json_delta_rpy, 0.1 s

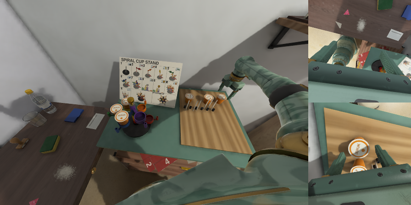R 429 -658 95, 0 1 -100, -100 8 0, 76. L 361 386 347, 0 0 -100, 89 -45 0, 110. Base. Camera 125 -28 577, 62 -24 -75, -36 -93 0

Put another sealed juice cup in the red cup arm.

{"right": {"position": {"x": -0.1, "y": 0.1, "z": -0.5}}}
